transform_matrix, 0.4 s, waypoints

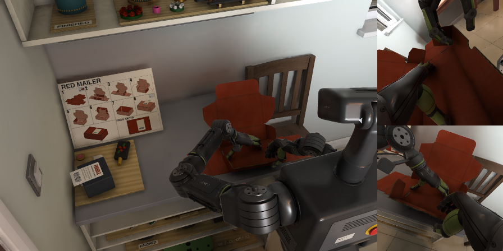R 386 -39 850, 5 36 -93, 100 -10 2, 36, tips 15 21 124, 21 72 125, 4 73 126, -13 73 122, -27 76 109. L 506 23 778, 3 -1 -100, -8 100 -2, 96, tips 15 37 106, 21 -130 107, 4 -130 108, -13 -131 105, -31 -125 83. Base. Camera -335 487 1794, 72 -19 -66, -29 -96 -3
right matrix: 0.083 0.995 0.049 0.386 0.926 -0.095 0.365 -0.039 0.368 0.015 -0.930 0.850; gripper: 0.036; thumb: 0.015 0.021 0.124; index: 0.021 0.072 0.125; middle: 0.004 0.073 0.126; ring: -0.013 0.073 0.122; little: -0.027 0.076 0.109
left matrix: -0.997 -0.079 0.028 0.506 -0.079 0.997 -0.014 0.023 -0.027 -0.016 -1.000 0.778; gripper: 0.096; thumb: 0.015 0.037 0.106; index: 0.021 -0.130 0.107; middle: 0.004 -0.130 0.108; ring: -0.013 -0.131 0.105; little: -0.031 -0.125 0.083
base: 0.000 0.000 0.000

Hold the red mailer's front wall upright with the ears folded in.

right matrix: 0.072 0.996 0.059 0.388 0.926 -0.089 0.367 -0.039 0.370 0.028 -0.928 0.832; ring: -0.013 0.074 0.122; little: -0.027 0.075 0.109
left matrix: -0.996 -0.080 0.027 0.505 -0.080 0.997 -0.017 0.024 -0.026 -0.019 -0.999 0.776; thumb: 0.016 0.036 0.106; middle: 0.004 -0.129 0.109; little: -0.030 -0.125 0.083
